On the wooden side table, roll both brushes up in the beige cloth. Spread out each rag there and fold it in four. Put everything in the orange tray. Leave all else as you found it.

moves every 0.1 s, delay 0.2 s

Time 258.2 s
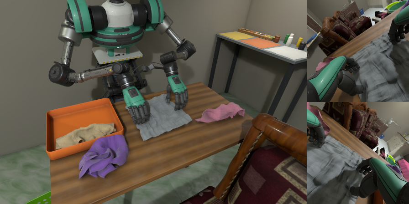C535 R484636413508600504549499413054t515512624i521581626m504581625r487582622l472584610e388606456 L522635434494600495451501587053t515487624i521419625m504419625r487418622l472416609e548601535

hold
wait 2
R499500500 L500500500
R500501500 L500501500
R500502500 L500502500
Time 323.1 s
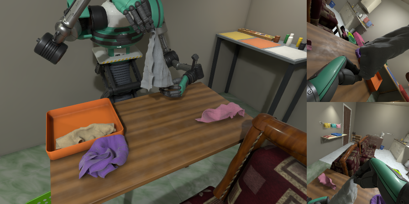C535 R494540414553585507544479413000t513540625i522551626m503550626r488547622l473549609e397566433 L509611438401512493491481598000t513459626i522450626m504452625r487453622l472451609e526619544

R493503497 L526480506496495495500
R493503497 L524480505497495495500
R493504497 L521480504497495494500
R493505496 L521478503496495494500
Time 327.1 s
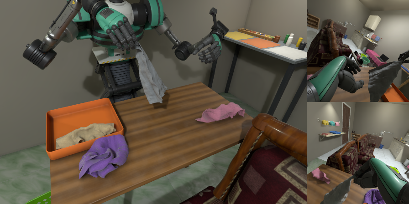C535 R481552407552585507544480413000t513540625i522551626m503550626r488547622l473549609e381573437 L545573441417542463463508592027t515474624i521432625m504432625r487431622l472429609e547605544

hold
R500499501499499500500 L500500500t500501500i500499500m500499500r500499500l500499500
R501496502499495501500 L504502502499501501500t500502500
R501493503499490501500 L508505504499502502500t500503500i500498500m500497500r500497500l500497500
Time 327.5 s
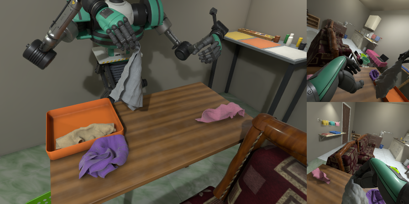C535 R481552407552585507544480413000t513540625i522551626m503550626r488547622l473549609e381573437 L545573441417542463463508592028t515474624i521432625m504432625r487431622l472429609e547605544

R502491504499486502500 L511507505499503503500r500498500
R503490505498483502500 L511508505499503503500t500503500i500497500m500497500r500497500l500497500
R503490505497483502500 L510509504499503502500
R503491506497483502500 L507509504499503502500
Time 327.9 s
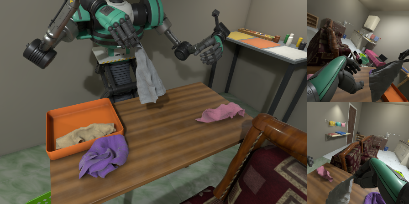C535 R482550409549586513557479421000t513540625i522551626m503550626r488547622l473549609e383571436 L548575442415539465465509593033t515477624i521430625m504429625r487429622l472427609e547606544

R503493506498484503500 L503508502
R504494506498485502500 L500509500500502501500
R504496506498486502500 L498509499500502501500
R504496506498486502500 L496509500500502501500
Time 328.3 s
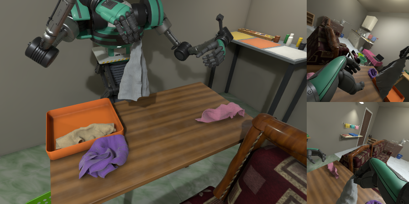C535 R483547411542588520575479437000t513540625i522551626m503551626r488547622l473549609e387569434 L550578444413537467468509594036t515479624i521428625m504428625r487427622l472425609e546606544

R505496507498486502500 L495509500
R505496508497487501500 L495509500499501501500
R506496508497487501500 L494509499499502501500
R505497507497487501500 L494509499
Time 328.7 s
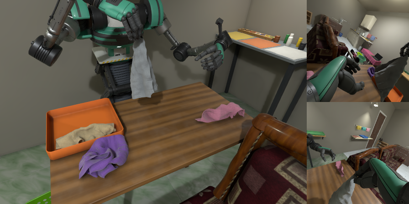C535 R484545414536590525586479454000t513540625i522551626m503551626r488547622l473549609e392568433 L549582443412536469470508595036t514479624i521428625m504428625r487427622l472425609e544608545

R506497507498487501500 L493509498500501500500
R505497507498487501500 L493508499500501500500
R505497508498487501500 L492508499
R505497508497487501500 L493508499500502501500
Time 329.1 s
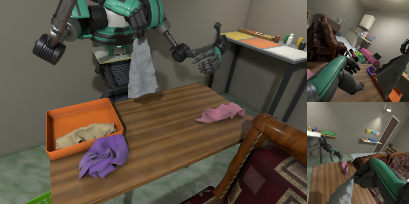C535 R487544417530591528593479471000t513540625i522551626m503551626r488547622l473549609e397566433 L546586443411535471472509596036t515479624i521428625m504428625r487427622l472425609e542609545

R505499508497486501500 L493508499
R504499507497486500500 L493508499
R504499506497486500500 L493507499500501500500
R504499507497486500500 L493507499500502501500t501499500
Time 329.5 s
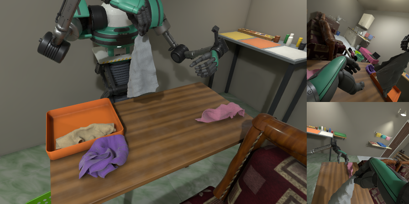C535 R488543420523593529597479490000t513540625i522551626m503551626r488547622l473549609e402564432 L543589443410534473474509596036t515479624i521428625m504428625r487427622l472425609e540611545

R504500507497485500500 L494507499
R504500508498484500500 L493508499500502501500
R504499507498483500500 L493507499
R504499507497483500500 L492507499499502501500r500501500l500501500
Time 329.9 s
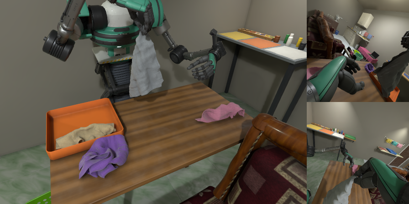C535 R490543423517594529597479511000t513540625i522551626m503551626r488547622l473549609e408562432 L541592442409533474476508597035t515478624i521428625m504428625r487427622l472425609e539612545

R503499507497484500500 L492506499t500496500i500502500m500501500
R503500507497485499500 L493506499500501501500t500500501i500501500
R503500507498486499500 L494506499500501501500t500497500i500501500
R503499506498488499500e507490500 L494505499500501501500t500502500
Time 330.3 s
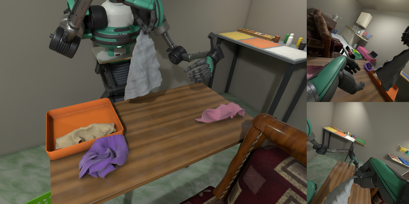C535 R491543426511595529592479534000t513540625i522551626m503551626r488547622l473549609e414559433 L538595442408532476478509597033t515476624i521428625m504428625r487428622l472426609e537613545

R502499505498489500500e503489500 L495504499500501501500
R501499503499492500500e502490500 L496503500
R501500502500495500500 L497501500
R500500501
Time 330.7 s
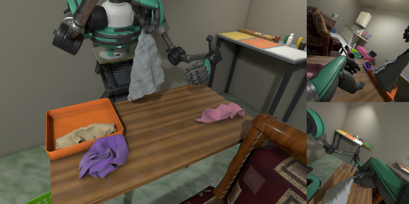C535 R492543427507596528585479548000t513540625i522551626m503551626r488547622l473549609e416556433 L536597441408531477479509597033t515477624i521429625m504429625r487428622l472426609e536614545

hold
hold
R500499500
hold
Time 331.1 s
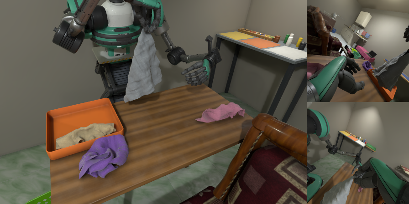C535 R492543428506596528583479552000t513540625i522551626m503551626r488547622l473549609e416555433 L535598441407531477479509597034t515478624i521429625m504429625r487428622l472426609e536614545

hold
hold
hold
hold
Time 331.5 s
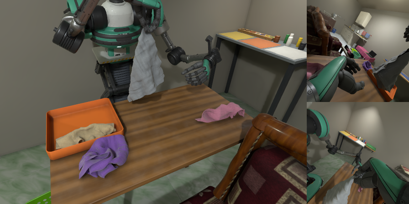C535 R492543428506596528583479552000t513540625i522551626m503551626r488547622l473549609e417555433 L535597441408531477479509597034t515478624i521429625m504429625r487428622l472426609e536614545

hold
hold
hold
hold
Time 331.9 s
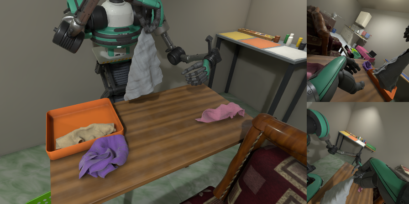C535 R492543428506596528583479552000t513540625i522551626m503551626r488547622l473549609e417555433 L535597441408531477479509597034t515478624i521429625m504429625r487428622l472426609e536614545

hold
hold
hold
hold
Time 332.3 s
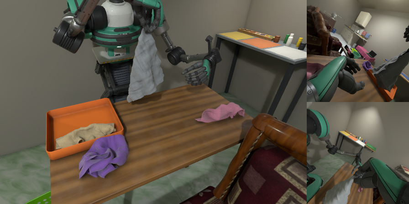C535 R492543428506596528583479552000t513540625i522551626m503551626r488547622l473549609e417555433 L535597441408531477479509597034t515478624i521429625m504429625r487428622l472426609e536614545

hold
hold
hold
hold
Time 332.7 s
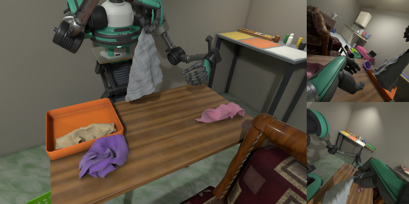C535 R492543428506596528583479552000t513540625i522551626m503551626r488547622l473549609e417555433 L535597441408531477479509597034t515478624i521429625m504429625r487428622l472426609e536614545

hold
hold
hold
hold
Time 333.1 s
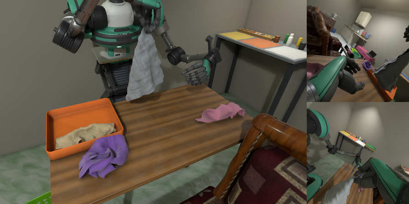C535 R492543428506596528583479552000t513540625i522551626m503551626r488547622l473549609e417555433 L535597441408531477479509597034t515478624i521429625m504429625r487428622l472426609e536614545

hold
hold
hold
hold
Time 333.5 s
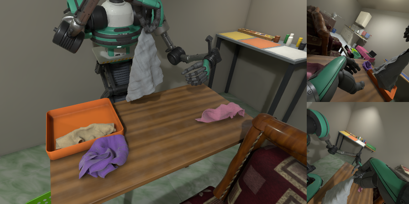C535 R492543428506596528583479552000t513540625i522551626m503551626r488547622l473549609e417555433 L535597441408531477479509597034t515478624i521429625m504429625r487428622l472426609e536614545

hold
hold
hold
hold
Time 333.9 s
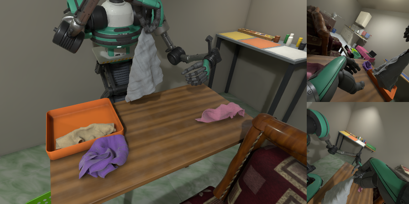C535 R492543428506596528583479552000t513540625i522551626m503551626r488547622l473549609e417555433 L535597441408531477479509597034t515478624i521429625m504429625r487428622l472426609e536614545

hold
hold
hold
hold
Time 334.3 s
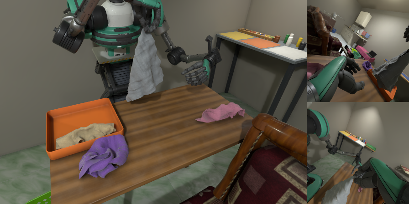C535 R492543428506596528583479552000t513540625i522551626m503551626r488547622l473549609e417555433 L535597441408531477479509597034t515478624i521429625m504429625r487428622l472426609e536614545

hold
hold
hold
hold
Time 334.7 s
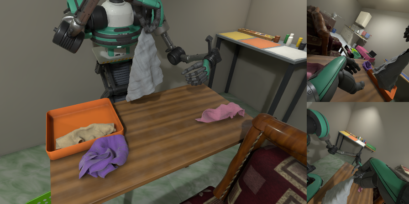C535 R492543428506596528583479552000t513540625i522551626m503551626r488547622l473549609e417555433 L535597441408531477479509597034t515478624i521429625m504429625r487428622l472426609e536614545

L500500500500501500500
R500498501500499500500 L498500499500502503500
R500497501500498500500 L496499498501504505500
R500496501500497500500 L493499498501505507500
R500496501500497500500e500493500 L493499497502506508500
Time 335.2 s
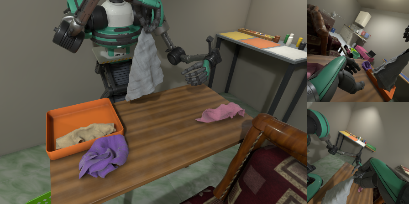C535 R492543428506596528582479553000t513540625i522551626m503551626r488547622l473549609e417554434 L534597441406527480482507598034t515478624i521429625m504429625r487428622l472426609e536614544

R500495501500496500500e499490500 L492500497502507510500
R500494500500496500500e501488500 L492499496503507510500
R500494500500496500500e503491501 L490499496503507511500
R500494501500496500500e504493502 L490498496503507511500
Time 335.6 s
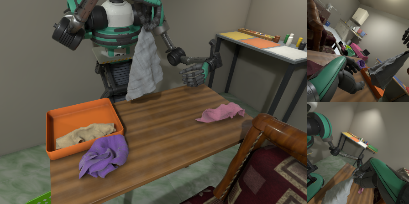C535 R492541428504596529580479557000t513540625i522551626m503551626r488547622l473549609e418550434 L531597440402516490490503599034t515478624i521429625m504429625r487428622l472426609e535614539

R500494501500496500500e505492502 L489500496504508512500
R500493501499495500500e504490503 L489498496504508512500
R500493501500495500500e504488502 L488499496505508512500
R501493501500495500500e504488503 L487499496506508512500i500499500
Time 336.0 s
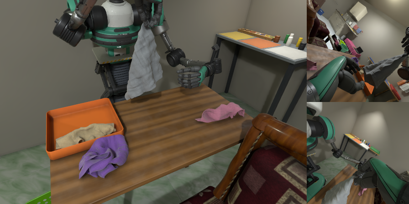C535 R492539428503596529576479562000t513540625i522551626m503551626r488547622l473549609e419547434 L526596439400499501501497600034t515478624i521429625m504429625r487428622l472426609e533613534

R501493501500495500500e505487503 L488499495506508512500
R500493501500495500500e505487503 L488499495506508513500
R500493501500495500500e505488504 L487499496507507512500
R500493501500495500500e506488504 L486499496508507512500
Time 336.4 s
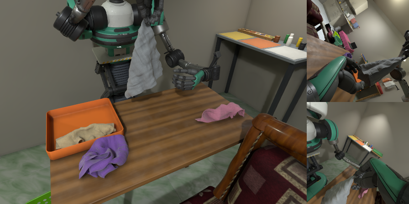C535 R492536429501596529571479567000t513540625i522551626m503551626r488547622l473549609e421542435 L522595437402482511513490599035t515478624i521428625m504429625r487428622l472426609e531612529

R500492501500495500500e506487505 L487499496507506511500e496499494
R500493502500495500500e507488505 L487499496507506511500e499499496
R500493501500495500500e507487506 L488499496508506511500e500499498
R500494501500495500500e507488506 L488499497508506510500t500501500m500499500l500499500e499500498
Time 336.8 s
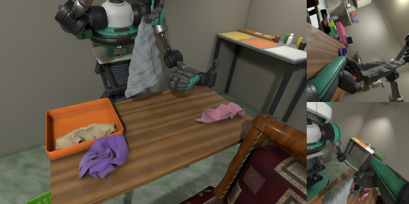C535 R492533429499596529567479572000t513540625i522551626m503551626r488547622l473549609e424537437 L516594436408465517525483595035t515478624i521428625m504429625r487428622l472426609e529612527

R501494501500495500500e506485506 L489499497508505509500e498500498
R500494501500495500500e504483507 L489498497507505508500e500500500
R500494502500496500500e502482507 L489499498507505508500e502500501
R500494501499497500500e502482508 L490499498507504507500e501501501
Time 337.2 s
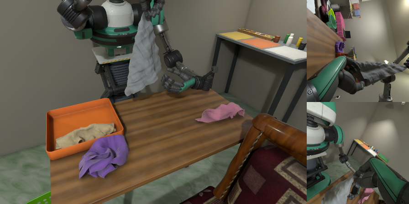C535 R492531429497596529561479576000t513540625i522551626m503551626r488547622l473549609e426531440 L512593434415451520535476591036t515479624i521428625m504428625r487428622l472425609e528612526

R501495501500497500500e503481509 L491499498507503506500
R500496501500497500500e504480509 L492499498506503506500
R500497501500497500500e505482510 L493499499505503505500
R499497500e504485509 L494499499504502504500
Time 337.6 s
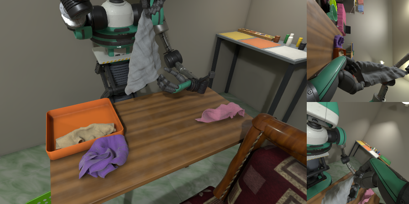C535 R493529430496596529558479579000t513540625i522551626m503551626r488547622l473549609e427525442 L509592434420442519541472587036t515479624i521428625m504428625r487428622l472425609e528612526

R499497499e503490507
hold
L500500500
hold
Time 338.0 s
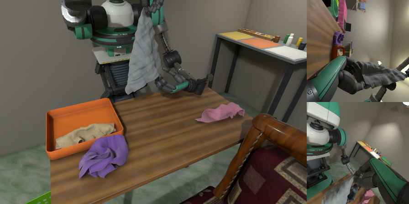C535 R492528429495596528557479580000t513540625i522551626m503551626r488547622l473549609e428519446 L507592433424438518544470585036t515479624i521428625m504428625r487428622l472425609e527613526

hold
hold
hold
hold
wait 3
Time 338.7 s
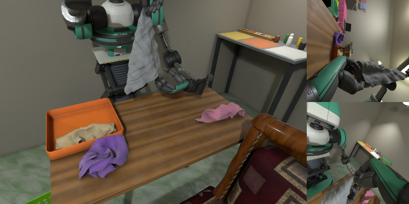C535 R492528429495596528557479580000t513540625i522551626m503551626r488547622l473549609e428519446 L507592433424438518544470585036t515479624i521428625m504428625r487428622l472425609e527613526

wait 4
L499499501501501500500
L498500502504502503500
L496500505508503506500
L494500507510504508500
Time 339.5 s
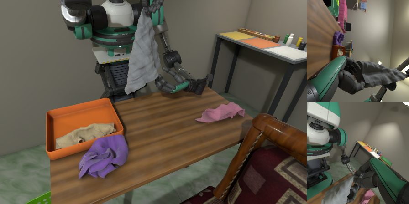C535 R492528429495596528557479580000t513540625i522551626m503551626r488547622l473549609e428519446 L507592433425437518546469583036t515479624i521428625m504428625r487428622l472425609e527613527

L494500507512505508500
L493500507512505508500
L493499508512504508500
L493498508511504507500
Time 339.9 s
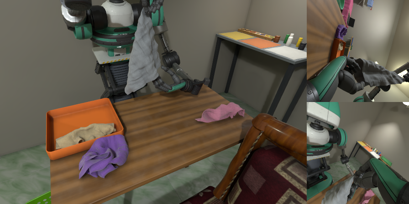C535 R492528429495596528557479580000t513540625i522551626m503551626r488547622l473549609e428519446 L505592436433427511554462575036t515479624i521428625m504428625r487428622l472425609e525616531

L493497507510503505500
L494497505508502504500
L494497504506502503500t500499500l500501500
L495494503i500501500m500501500
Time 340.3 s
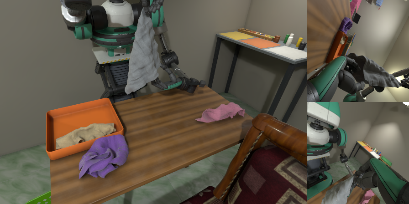C535 R492528429495596528557479580000t513540625i522551626m503551626r488547622l473549609e428519446 L502590438440420503560456567036t515479624i521428625m504428625r487428622l472425609e524618537

L495489502i500499500m500499500
L495485501t500495499i500502500m500501500
L494482501t500499500m500502500r500501500l500501500
L495482500t500497500m500501500r500505500l500505500
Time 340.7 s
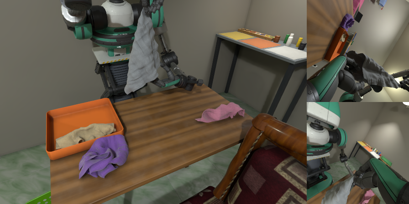C535 R492528429495596528557479580000t513540625i522551626m503551626r488547622l473549609e428519446 L500587439441419501562456565034t515477624i521428625m504428625r487428622l472426609e524619538

L496485500t500494499i500503500m500502500r500505500
L497491500t500501500i500500501m500501500r500500499l500499500
Li500499500r500497500
L500499500i500499500r500497500
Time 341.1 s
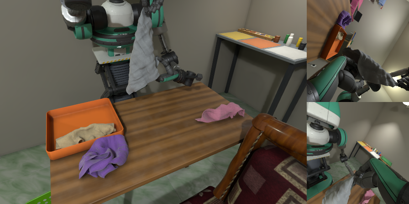C535 R492528429495596528557479580000t513540625i522551626m503551626r488547622l473549609e428519446 L499581439441420501562456565027t515473624i521431625m504430625r487432622l472430609e524618538

hold
hold
hold
hold
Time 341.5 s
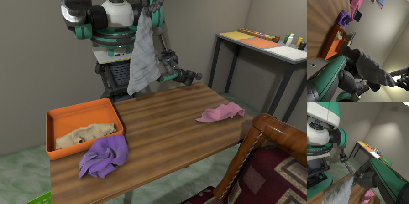C535 R492528429495596528557479580000t513540625i522551626m503551626r488547622l473549609e428519446 L499581439441419501562456565031t515476624i521430625m504430625r487429622l472427609e524618538

hold
hold
hold
hold
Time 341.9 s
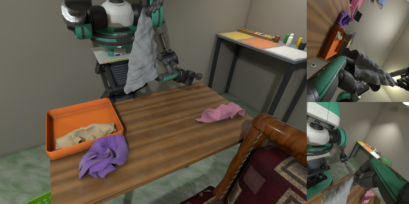C535 R492528429495596528557479580000t513540625i522551626m503551626r488547622l473549609e428519446 L499581439441419501562456565031t515476624i521430625m504430625r487429622l472427609e524618538

hold
hold
hold
hold
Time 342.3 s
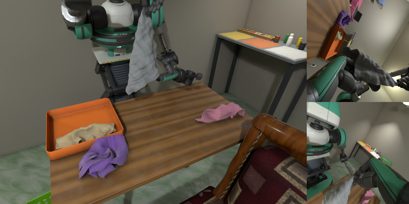C535 R492528429495596528557479580000t513540625i522551626m503551626r488547622l473549609e428519446 L499581439441419501562456565031t515476624i521430625m504430625r487429622l472427609e524618538

hold
hold
hold
hold
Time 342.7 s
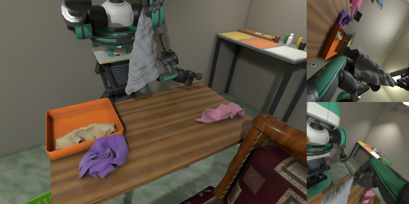C535 R492528429495596528557479580000t513540625i522551626m503551626r488547622l473549609e428519446 L499581439441419501562456565031t515476624i521430625m504430625r487429622l472427609e524618538

hold
hold
hold
hold
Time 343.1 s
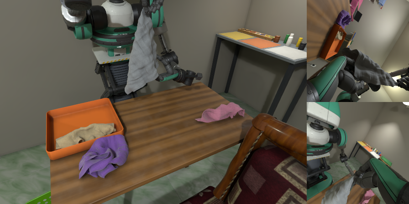C535 R492528429495596528557479580000t513540625i522551626m503551626r488547622l473549609e428519446 L499581439441419501562456565031t515476624i521430625m504430625r487429622l472427609e524618538

hold
hold
hold
hold
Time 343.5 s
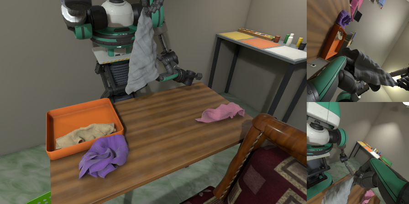C535 R492528429495596528557479580000t513540625i522551626m503551626r488547622l473549609e428519446 L499581439441419501562456565031t515476624i521430625m504430625r487429622l472427609e524618538

hold
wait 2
L499500503
L497501505
L496501506
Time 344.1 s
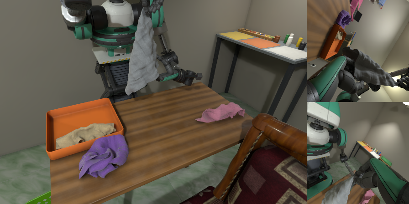C535 R492528429495596528557479580000t513540625i522551626m503551626r488547622l473549609e428519446 L499581439441419501562456565031t515476624i521430625m504430625r487429622l472427609e524619539

L496501507
L497501507
L497501506
L498500504
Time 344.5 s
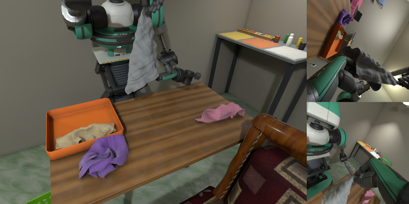C535 R492528429495596528557479580000t513540625i522551626m503551626r488547622l473549609e428519446 L497581441441419501562456565031t515476624i521430625m504430625r487429622l472427609e524619541

hold
hold
L500500500
hold
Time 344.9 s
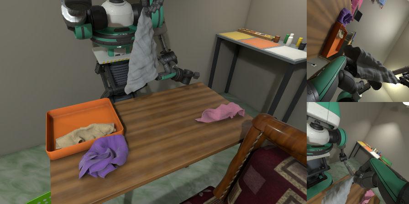C535 R492528429495596528557479580000t513540625i522551626m503551626r488547622l473549609e428519446 L497581443441419501562456565031t515476624i521430625m504430625r487429622l472427609e523620542

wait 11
Li500501500r500501500l500501500
Lr500505500l500505500
Lt500495500i500503500m500501500r500506500l500506500
Lt500498500m500502500r500502500l501502500
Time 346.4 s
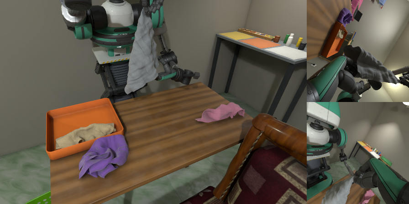C535 R492528429495596528557479580000t513540625i522551626m503551626r488547622l473549609e428519446 L497582443441419501562456565031t515476624i521430625m504430625r487430622l472427609e523620542

Lm500501500r500503500l501503500
Lt500495499i500504499m500502500r500503500l500504500
Lt500500501i500501500m500499500r500501500l500501500
Lt500496500i500502500m500501500r500502500l500502500
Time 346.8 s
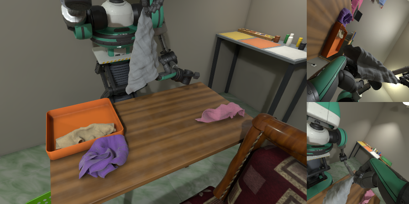C535 R492528429495596528557479580000t513540625i522551626m503551626r488547622l473549609e428519446 L497582443441419501562456565027t515474624i521433625m504431625r487435622l473432609e523620542

Lt500501500i500499500m500502500r500498500l500497500
Lt500497500i500503500m500504500r500501500l500501500
Lm500504500
Lt500499500i500499500m500499500r500503500l500504500
